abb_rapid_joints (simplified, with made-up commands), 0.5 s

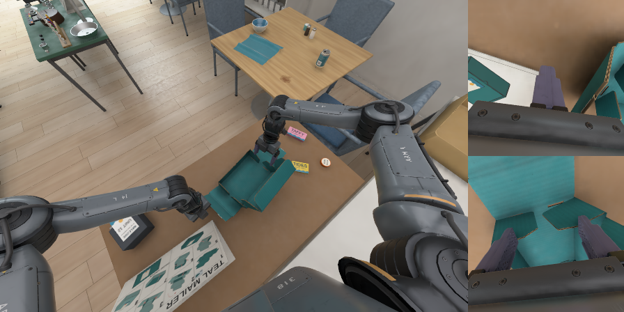R joints 75 49 -100 85 -73 8 16, 444 -304 85, -22 17 -96, -92 -35 15, 91. L joints 88 17 -126 108 -51 -2 19, 324 67 60, -17 -7 -98, 37 -93 0, 0. Torso joints 476. Base. Camera 215 -27 807, 38 -18 -91, -42 -91 0
T_ROB_R: MoveAbsJ [75.4,48.8,-100.2,84.8,-72.7,8.3,15.5], v10, fine, tool0;
T_ROB_R: g_MoveTo 90.8;
T_ROB_L: MoveAbsJ [87.9,16.9,-126.5,107.7,-51.2,-2.5,18.6], v10, fine, tool0;
T_ROB_L: g_MoveTo 0.0;
Set_torso [475.9];
Set_base [0.0,0.0,0.0];

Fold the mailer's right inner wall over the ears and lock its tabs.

T_ROB_R: MoveAbsJ [74.5,47.2,-100.9,83.3,-72.5,7.8,16.1], v20, fine, tool0;
T_ROB_R: g_MoveTo 93.4;
T_ROB_L: MoveAbsJ [87.6,13.6,-124.5,104.4,-52.6,-0.6,20.0], v40, fine, tool0;
T_ROB_L: g_MoveTo 0.2;
Set_torso [474.8];
Set_base [0.0,0.1,0.0];
